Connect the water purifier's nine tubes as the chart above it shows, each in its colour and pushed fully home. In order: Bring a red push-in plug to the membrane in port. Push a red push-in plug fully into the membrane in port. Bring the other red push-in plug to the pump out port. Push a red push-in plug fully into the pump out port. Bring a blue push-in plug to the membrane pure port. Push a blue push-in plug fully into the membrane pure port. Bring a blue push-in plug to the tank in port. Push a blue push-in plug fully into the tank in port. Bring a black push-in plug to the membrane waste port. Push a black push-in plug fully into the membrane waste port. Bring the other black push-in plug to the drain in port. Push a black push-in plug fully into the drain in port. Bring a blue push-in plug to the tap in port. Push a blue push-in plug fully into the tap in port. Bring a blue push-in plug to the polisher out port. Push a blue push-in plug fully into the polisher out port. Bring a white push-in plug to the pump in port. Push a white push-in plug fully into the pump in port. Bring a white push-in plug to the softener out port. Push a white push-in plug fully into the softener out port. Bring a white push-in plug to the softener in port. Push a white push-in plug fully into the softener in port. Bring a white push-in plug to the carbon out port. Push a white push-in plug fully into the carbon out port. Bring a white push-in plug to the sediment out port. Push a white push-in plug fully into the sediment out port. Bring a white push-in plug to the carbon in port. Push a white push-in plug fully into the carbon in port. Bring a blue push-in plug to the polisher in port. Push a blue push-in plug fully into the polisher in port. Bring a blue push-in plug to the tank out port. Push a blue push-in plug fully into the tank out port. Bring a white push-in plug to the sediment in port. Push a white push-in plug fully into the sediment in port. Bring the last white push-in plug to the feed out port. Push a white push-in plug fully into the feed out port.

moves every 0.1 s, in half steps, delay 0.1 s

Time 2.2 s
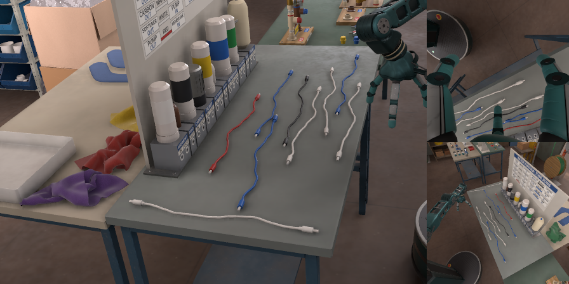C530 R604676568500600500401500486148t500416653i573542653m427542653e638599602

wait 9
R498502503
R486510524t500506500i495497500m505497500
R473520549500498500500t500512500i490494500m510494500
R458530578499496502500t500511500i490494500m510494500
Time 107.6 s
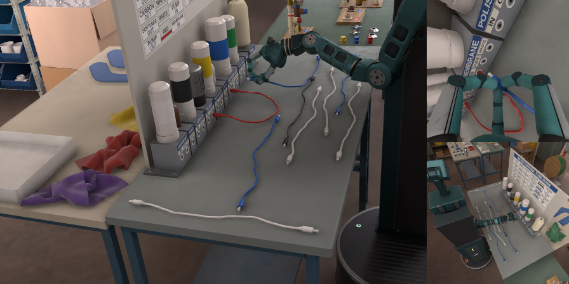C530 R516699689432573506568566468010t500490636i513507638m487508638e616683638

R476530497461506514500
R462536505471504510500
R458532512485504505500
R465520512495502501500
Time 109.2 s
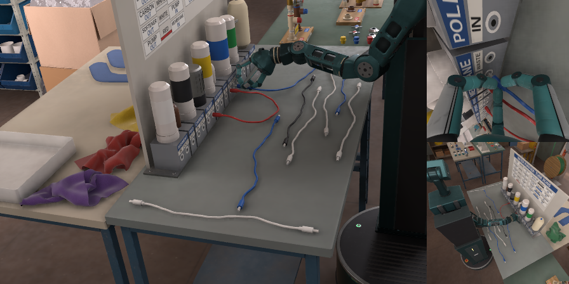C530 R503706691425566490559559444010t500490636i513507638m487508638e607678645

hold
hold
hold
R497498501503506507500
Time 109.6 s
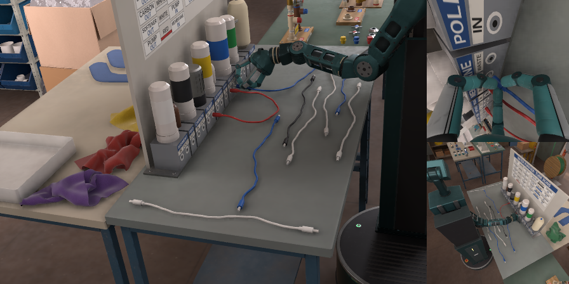C530 R503706692425566490559559444010t500490636i513507638m487508638e607678645

R497496501505510515500
R500494500508512518500t500498501i497498498
R499496502509514517500m503498498
R499498502i496498497m504498497
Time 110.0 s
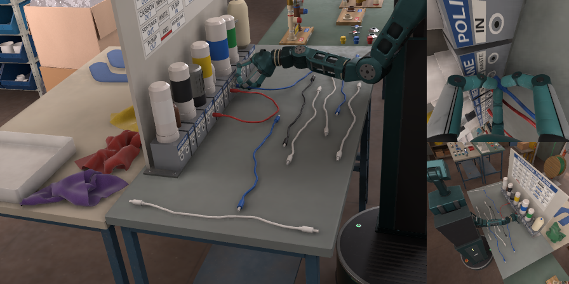C530 R503705692420559496551565443011t500490636i513508638m487508638e609679642

R500500500501504503500i495497497m505497497
Ri495497496m505497496
Ri494497496
Rm506497496
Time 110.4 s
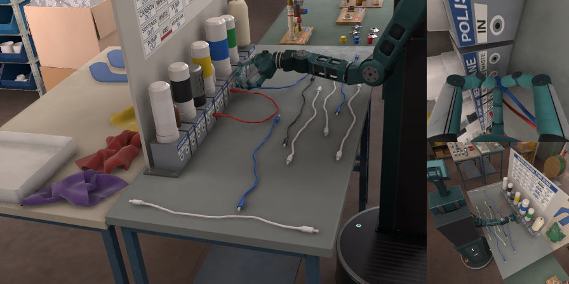C530 R502705692417556501545568443012t500488637i513508638m487508638e610680641

Ri493496495m507496495
R501500503
Ri492496495
Ri492495494m508495494
R499498502
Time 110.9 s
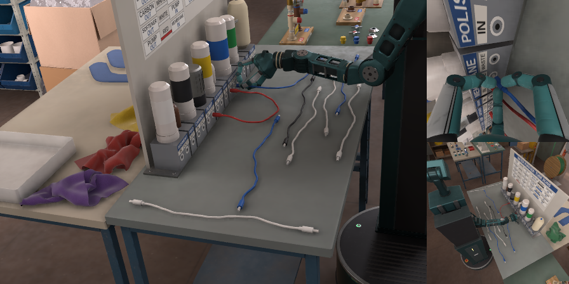C530 R503705692417556501545568443012t500488637i513508638m487508638e610680641

Ri491495494m509495494
Ri490494493m510494493
hold
R497500501501502503500t500501499i494497496m506497496
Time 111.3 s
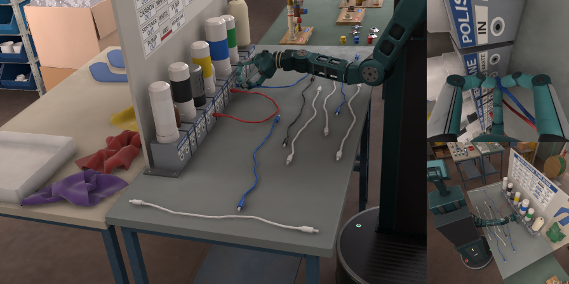C530 R503704693417556501545568443012t500488637i513508638m487508638e610680641

R497500498501506505500t500505496i491495493m510495493
R498502499501508505500t500510493i485492488m515491488
R498502499t500512491i480489483m520489483
R496502500t500508494
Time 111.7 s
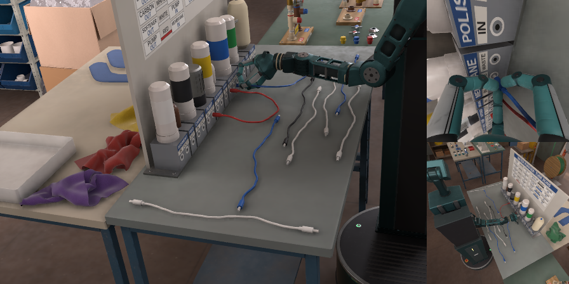C530 R502704693416553505541570441007t500495632i513507637m487508638e611681640

R491500504t500504497i483490485m518490485
R490498506t500501500i485491488m515491488
Rt500501501
Ri484491487m516491487
